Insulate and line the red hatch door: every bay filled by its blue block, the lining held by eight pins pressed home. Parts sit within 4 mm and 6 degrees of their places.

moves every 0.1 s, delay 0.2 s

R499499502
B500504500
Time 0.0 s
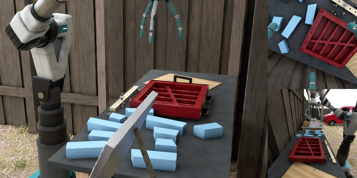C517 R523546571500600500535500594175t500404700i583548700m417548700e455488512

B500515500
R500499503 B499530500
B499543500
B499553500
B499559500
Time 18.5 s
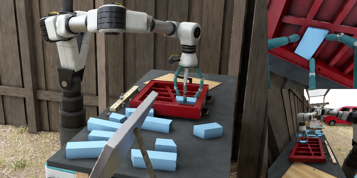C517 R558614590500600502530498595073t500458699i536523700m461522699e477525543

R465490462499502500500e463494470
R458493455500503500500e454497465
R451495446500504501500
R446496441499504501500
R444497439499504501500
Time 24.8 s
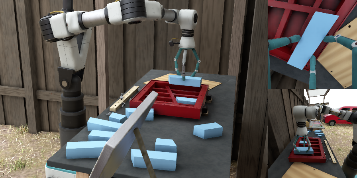C517 R564605640500600500531500595060t500461699i530519699m470518699e497520578

R499504501502499499500
R500508501502499499500
R500512502
R503512503
R505511504
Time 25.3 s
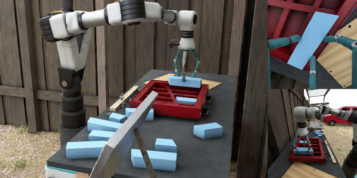C517 R564608640501600502530498595060t500461699i530519699m470518699e497521576

R505509504
R502510503
R499511502
R498512501
R498509501
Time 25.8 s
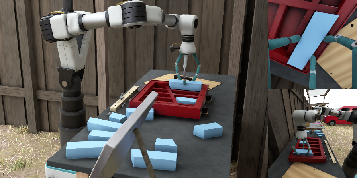C517 R566613641501600502530498595060t500461699i530519699m470518699e498524578

hold
R499501501
hold
hold
hold
Rt500502500i501499500m499500500
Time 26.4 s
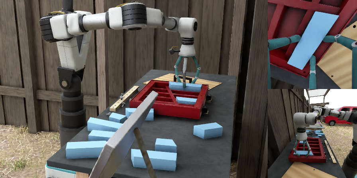C517 R565615641501600502530498595061t500461699i530519699m470519699e499526577

Rt500501500i501500500
Rt500499500
Rt500499500i501501500m499500500
Rt500498500i502501500m498501500
Rt500497500i503502500m497502500
hold
Rt500499500i504501500m496501500
hold
Rt500501500
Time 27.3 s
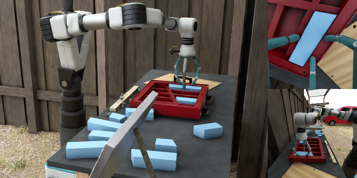C517 R565615641501600502530498595068t500457699i534521699m466521699e499526577

R499498500
R498491497
R497484490500501500500e495490492
R493479477500504500500e489487480
R489480461500510500500e483486468
R484486443500521500500e476487456
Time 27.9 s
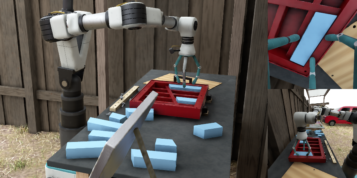C517 R565612639501600502530498595070t500458699i536521699m465521699e497523575

R481491429500533501500e468488447
R478496421500545501500e464491445
R477498417500553502500e460491445
R476499415500557502500e459494449
R476499415500558502500e456494453
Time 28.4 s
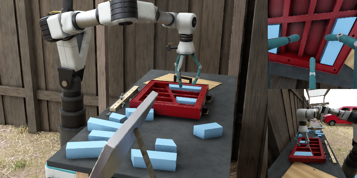C517 R559608614501600502564498576070t500458699i536521699m465521699e485518554

R475500415499559502500e456496457
R476500415499559501500e455498460
R476500415499559501500e455498464
R476500415499559501500e456502467
R476499414500559501500e458502471
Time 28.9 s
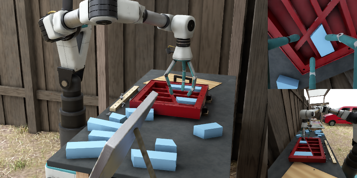C517 R549608579501600501600499506070t500458699i536521699m465521699e466516536

R475500414500559501500e460504474
R476499414499559501500e461503478
R476500415499559501500e466506481
R476500415499559501500e470507484
R476500415499559501500e475507487
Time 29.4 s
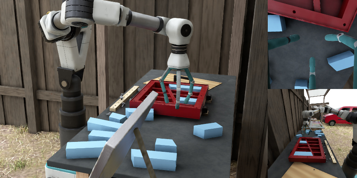C517 R539608540500600501566501425070t500458699i536521699m465521699e450517526

R475500414499557501500e477508489
R476500415498553500500e482509491
R477501421498541500500e488510493
R479504429499529500500e495509496
R484507446499516500500e500511497
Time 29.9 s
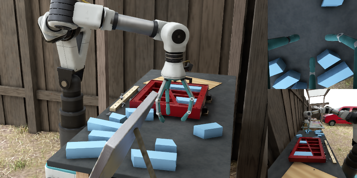C517 R530609506500600501497501400070t500458699i536521699m465521699e440519521

R489510463499508500500e503512498
R493508480e504509499
hold
hold
R499499501
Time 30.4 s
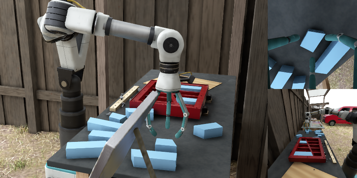C517 R526613490500600500482500402070t500458699i536521699m465521699e440522520

hold
hold
R500509500t500498500i502501500m498501500
R501518500
R501524500
R501523500e506522498
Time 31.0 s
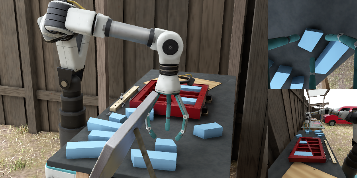C517 R526615489500600500482500402073t500457699i537522699m463521699e441523520

R500516501e502519498
R499508501e503511499
Re503505500
hold
hold
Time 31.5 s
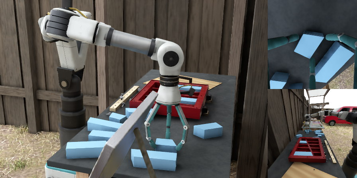C517 R527622489500600500482500402074t500456699i537522699m463522699e441528520

hold
Rt500505500i496497500m504498500
hold
Rt500501500i500499500m500500501
Rt500508499i490494499m510494499
Rt500515497i482490496m518489496
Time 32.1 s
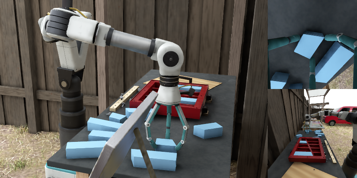C517 R527622489500600500482500402066t500461699i534520699m466520699e441528520

Rt500519496i477487494m522487494
R499493502t500512498i489490497m508493498
R499484502t500508499i504493501m496495501
R500473504500496500500t500505500i511496502m490495502
R501464507500490500500t500504499i510497501m491497501
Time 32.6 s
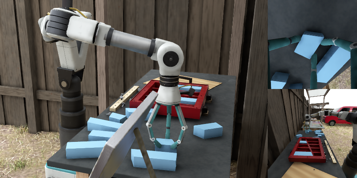C517 R527621489500600500482500402049t500463699i521517697m478518697e441528519

R503460512500482500500t500503500i509499501m491498501
R505460517499475500500t500503499i505500500m494500500
R506465523499469500500t500502500i504500501e502487503
R508471530500464500500i503500500m497500500
R511477536500459500500i501499500m498499500
